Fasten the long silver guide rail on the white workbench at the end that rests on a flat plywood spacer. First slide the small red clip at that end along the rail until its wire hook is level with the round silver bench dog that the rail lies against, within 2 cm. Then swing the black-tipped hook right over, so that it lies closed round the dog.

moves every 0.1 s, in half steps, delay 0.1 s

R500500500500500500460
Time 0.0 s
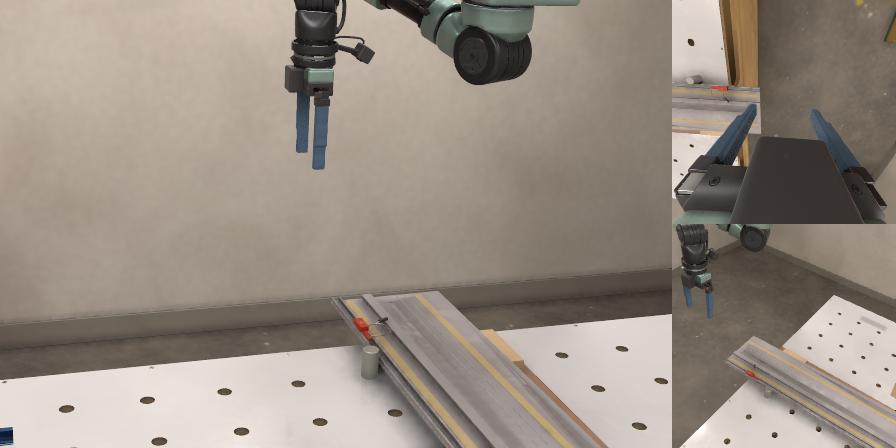C521 R496618635500600500470501595080e512554709

R504510490500500500460
R515524475500500500460
R524540458500498500460
R528552448500498500472
R531560443
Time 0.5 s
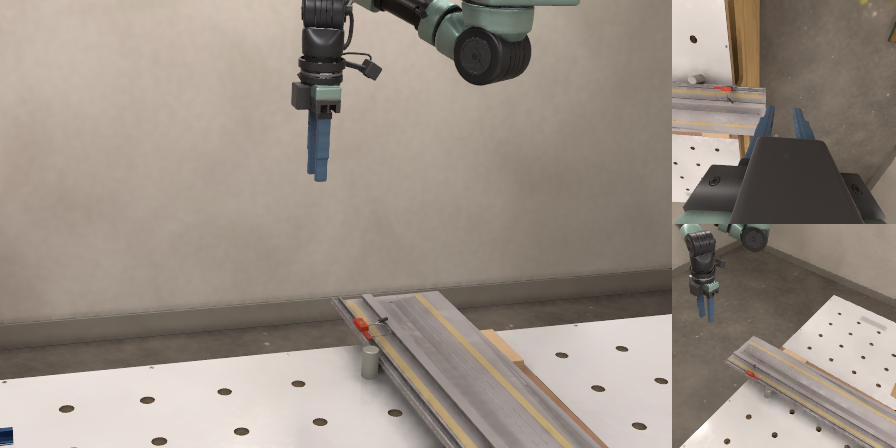C521 R500626627500600500469500595014e506555702

R531562443
R530564444
R530566447
R528570448
R525572451499498501500
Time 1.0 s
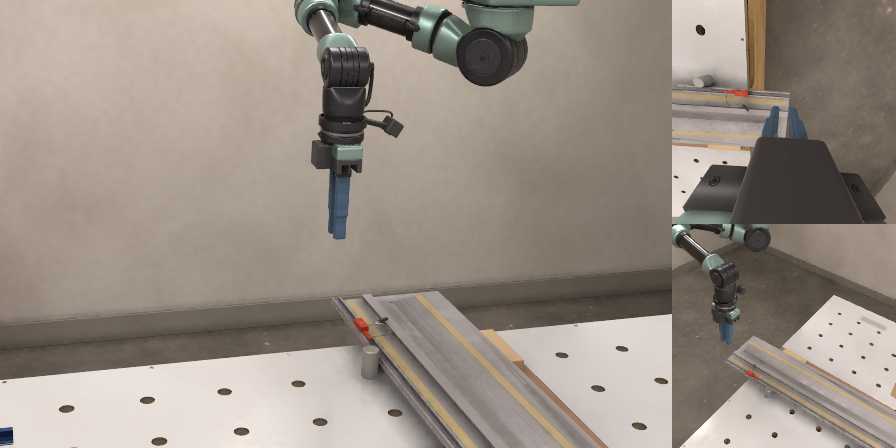C521 R509645612500600500469500595014e495563684

R524570458
R519564465
R516554474
R510542482
R504526490
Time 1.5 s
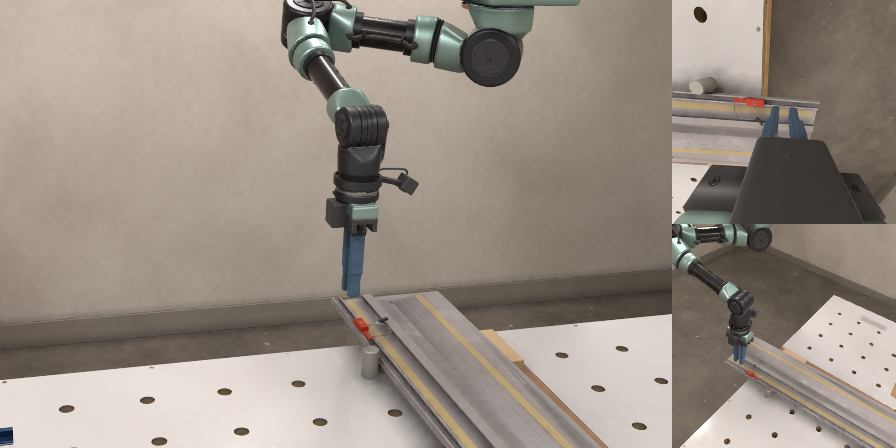C521 R514661603500600500468500595014e491573671

R500510497500498500500
R500500500
hold
hold
R500506500
R500516497
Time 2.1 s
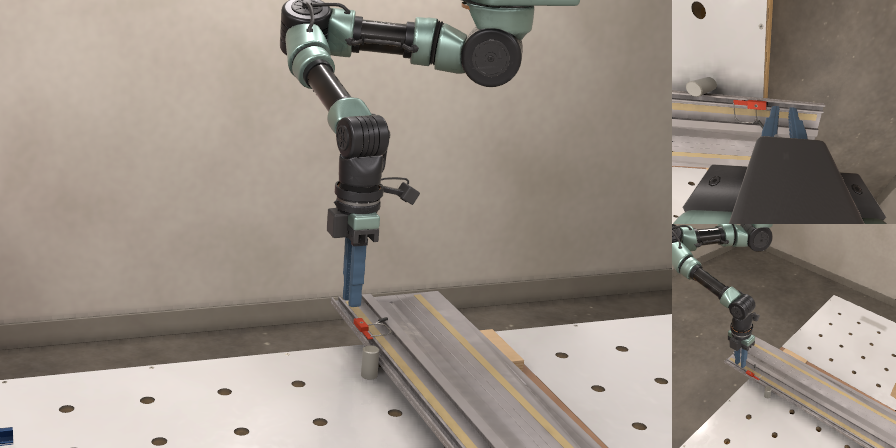C521 R514662603500600500468500595014e491574670

R502520496
R503520494
R503514489
R505506485
R506500480
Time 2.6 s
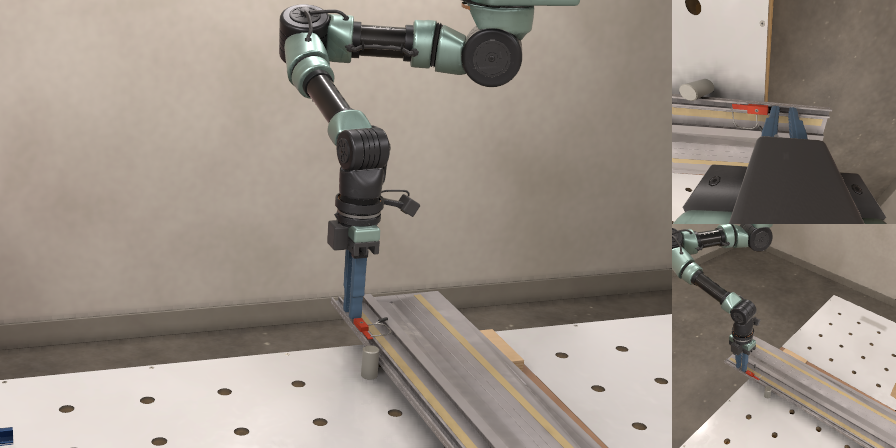C521 R514667601500600500468500595014e491576667

R508500476
R511500468
R514500462
R515500458
R514500457
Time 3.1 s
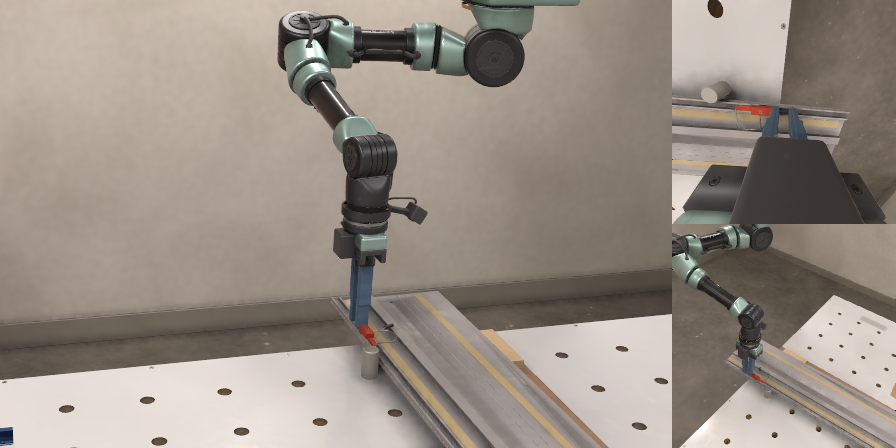C521 R518667592500600500468500595013e491578657

R512500461
R511500468
R508500479
R505500487
R502500493
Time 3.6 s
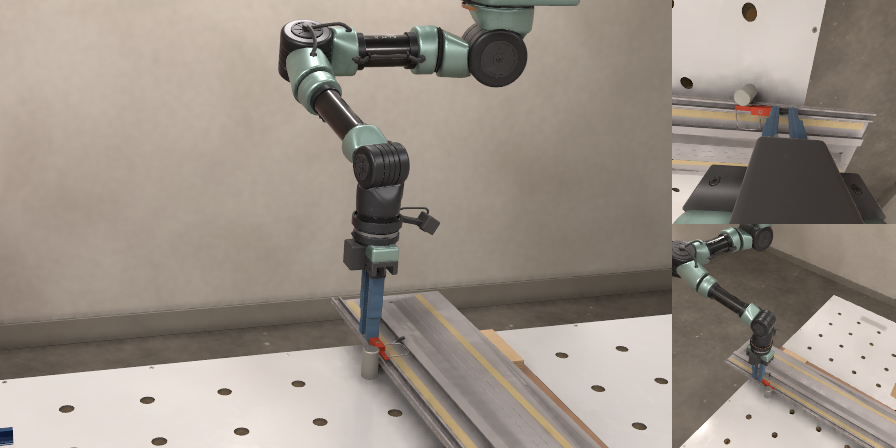C521 R520667585500600500468500595013e492579650

hold
hold
R501498499500498500500
R508490500500486500500
R517482500500472500500
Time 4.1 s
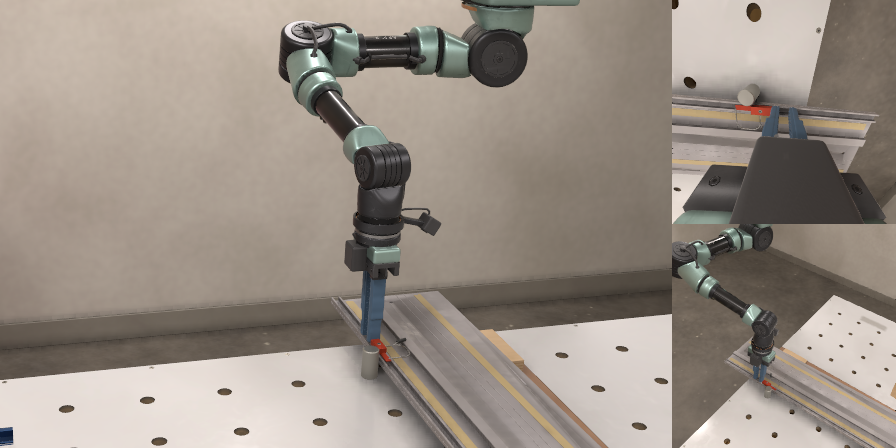C521 R521666584500600500463500593014e492579649

R527484499500466500500
R533488494500466500500
R534496490500466500500
R533504491500466500500
R524512494500466500500
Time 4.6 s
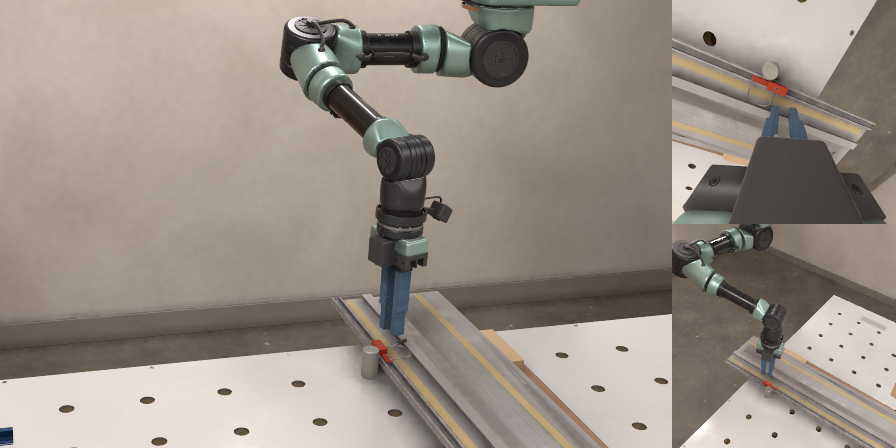C521 R529664582500600500435500576014e493577644

R514514495500470500500
R506514497500482500500
R501512499
R500508500
hold
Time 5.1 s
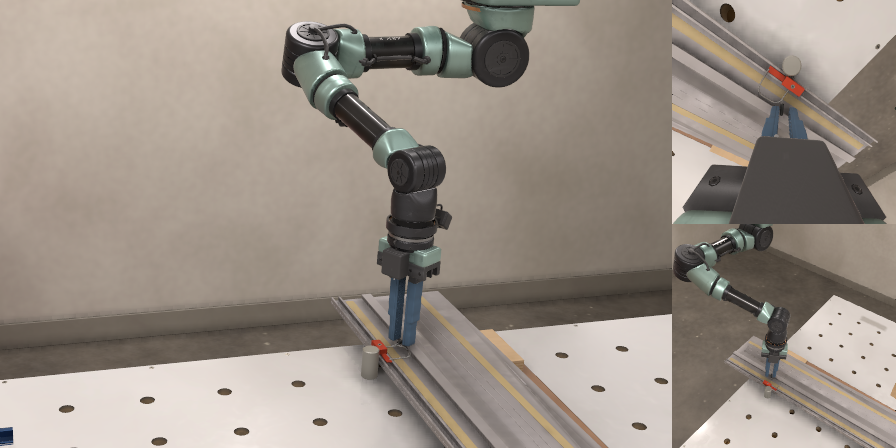C521 R531667582500600500425500566014e494579642

hold
R500500500500500500486
hold
hold
hold
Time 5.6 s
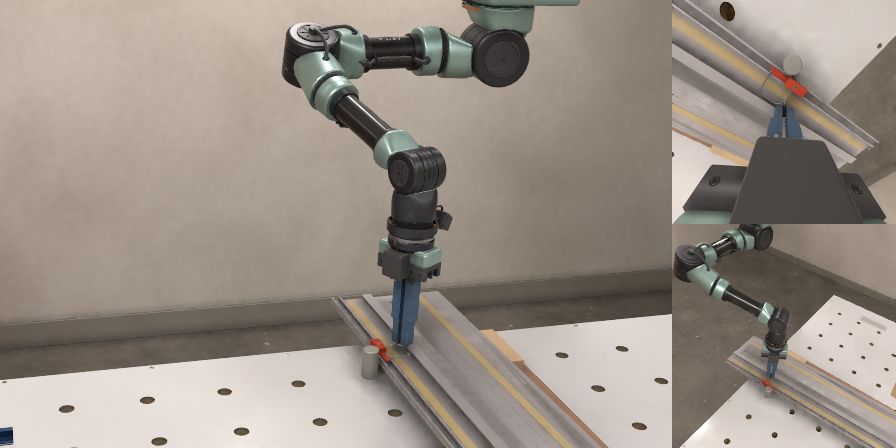C521 R532667582500600500425500566004e494579642

hold
R497500500500500500500
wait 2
R497496497494502494506
R497488497488502487500
R496482496481506480500
R493478496478510477506
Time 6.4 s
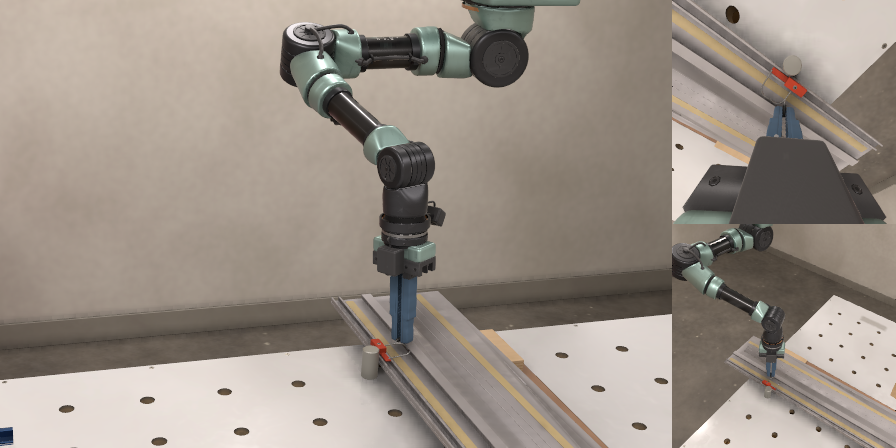C521 R531665581510599492426513566005e492580650

R489478494477514478500
R487480493477518478500e499532578
R483484491476524481500
R480486491479528484500
R478488491483532488500
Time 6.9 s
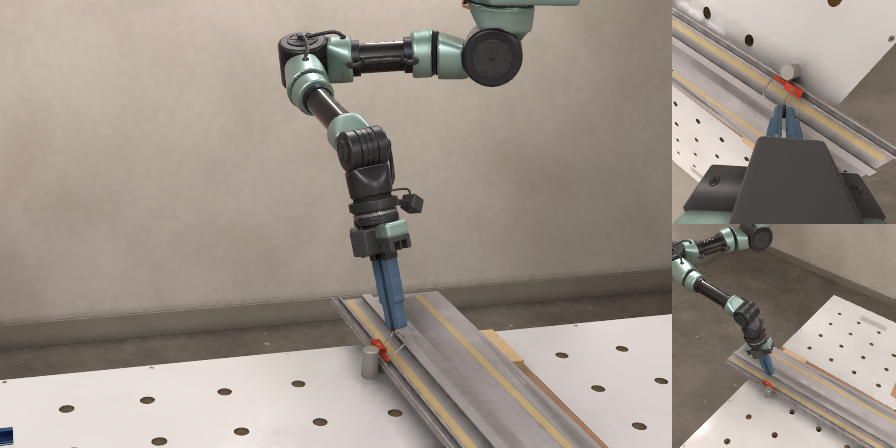C521 R528660579525591468444541572005e492587671

R476492489486536491500
R476496489490538496500
R476498492493538498500
R475500491497540500500
R476502492503540500500
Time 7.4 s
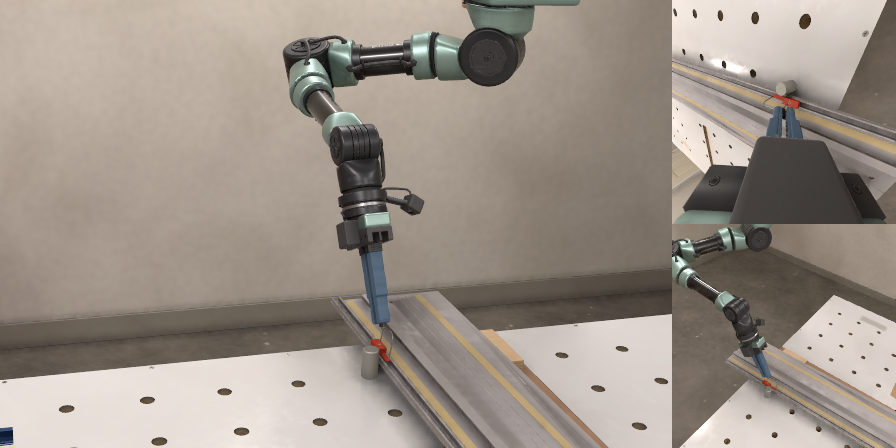C521 R522658577516587452473550582005e494591679

R476506492507538502500
R476508492511536503500
R478510494517534503500
R479512495521532502500
R480514497525528501500
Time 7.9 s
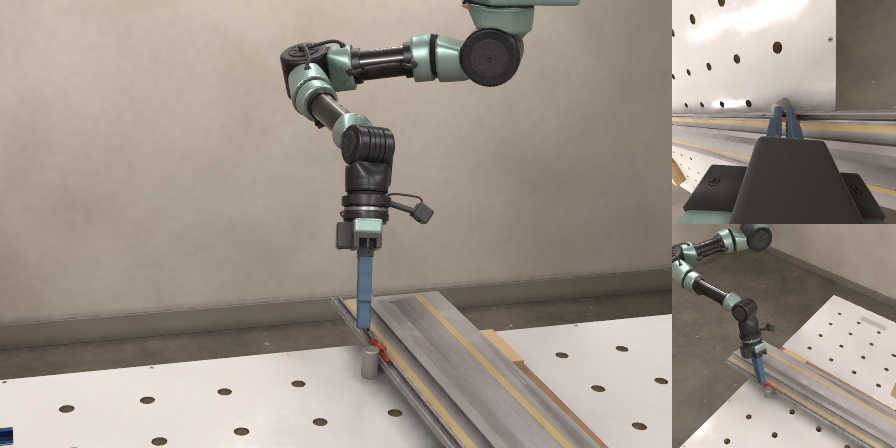C521 R516660575499592462502538592005e492591671

R483516497528522498500
R483520497531518498500
R487522498533514497500
R493524498534510495500
R496522498531504495500
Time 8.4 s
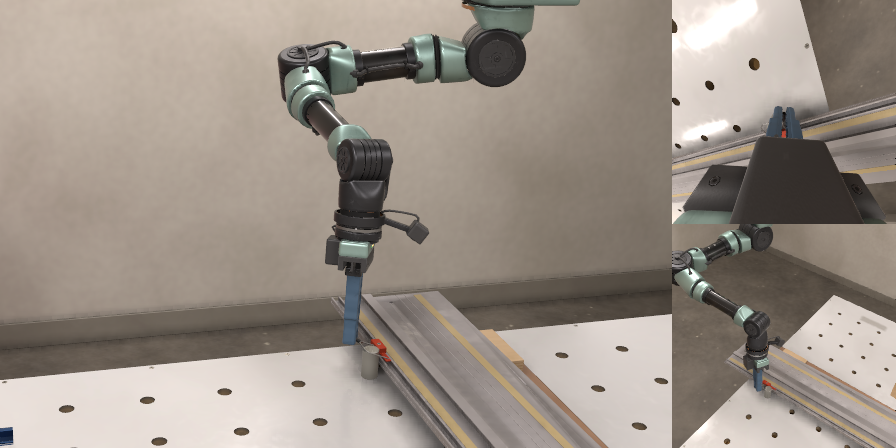C521 R512666575499600492519508598005e492589652

R499518499520502498500
R500514500
R500510500
R500508500
hold
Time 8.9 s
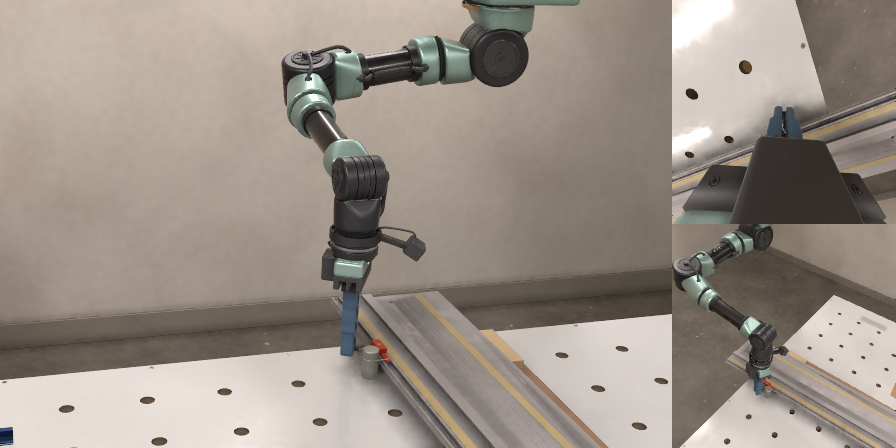C521 R512669575500600500520500598005e494589646

hold
R499500499
hold
hold
hold
R500500500500500500500
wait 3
R500500500500500500510
R500500500500500500508
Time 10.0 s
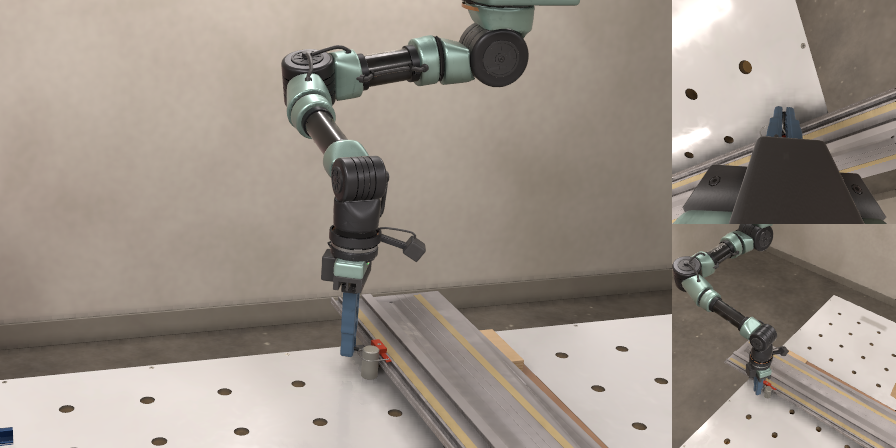C521 R512669575500600501520499598008e494589646

hold
hold
R500498500
R497490503
R494478506
R493456513
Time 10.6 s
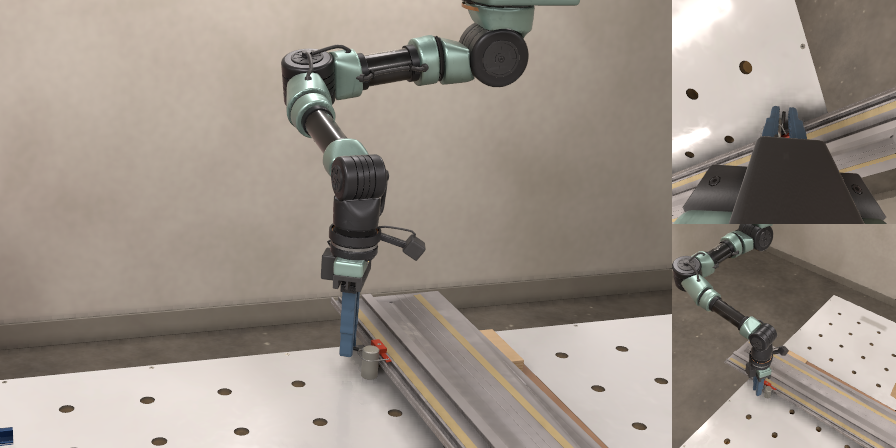C521 R512667575500600501520499598013e493588647

R489436524499500501540
R486426538500500500540
R486424546500500500540
R489436546500500500531
R492454538
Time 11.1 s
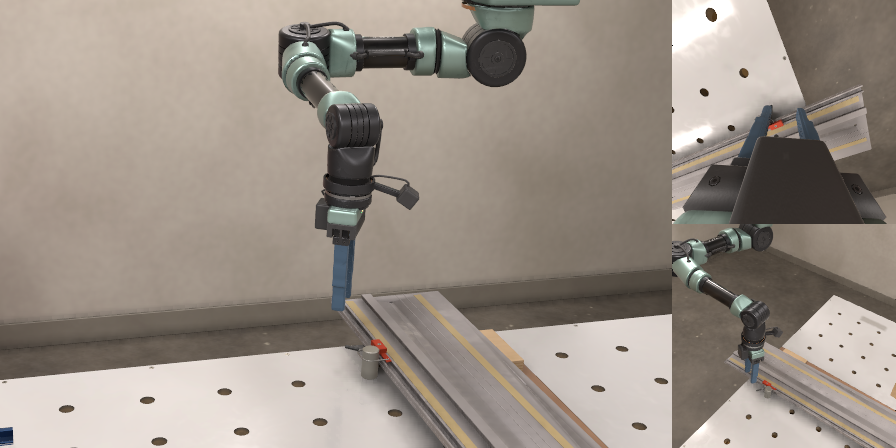C521 R509649584499600499520501598051e491577659

R497478520
R500494506
R500500500
hold
hold
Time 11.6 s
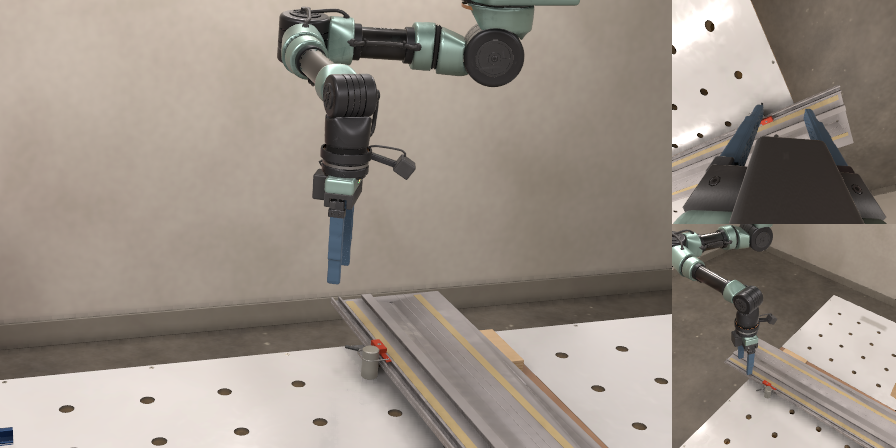C521 R508645588500600500520500598060e491576661

hold
hold
hold
hold
hold
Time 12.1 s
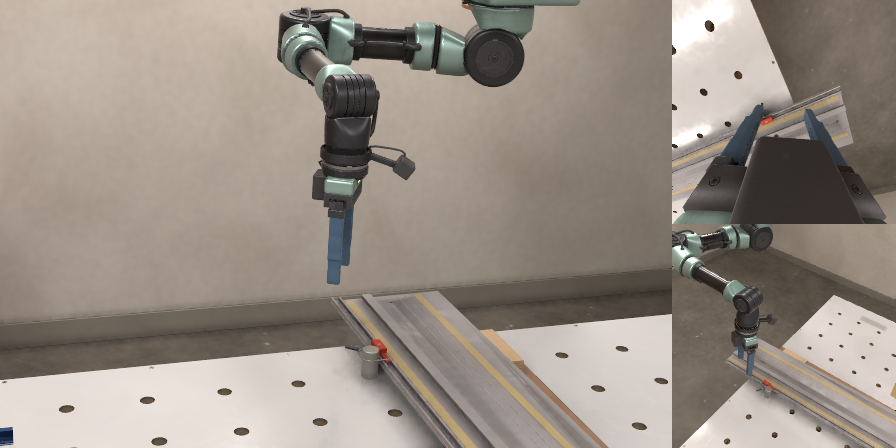C521 R508645588500600500520500598060e491576661

hold
hold
hold
hold
hold
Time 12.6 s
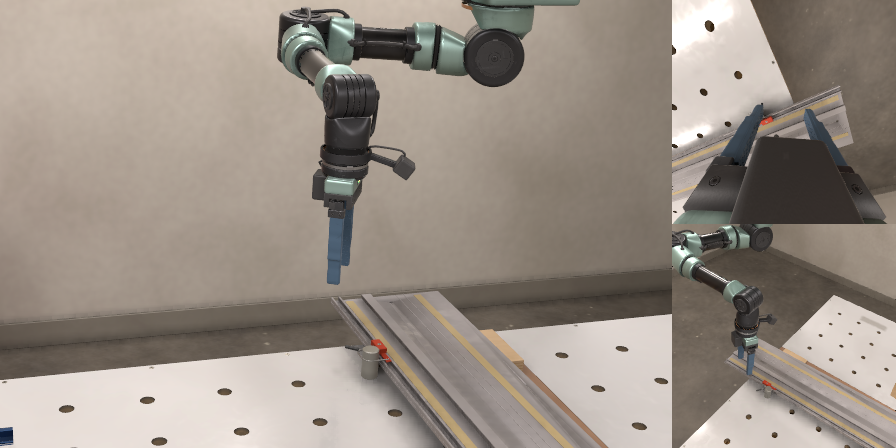C521 R508645588500600500520500598060e491576661

done
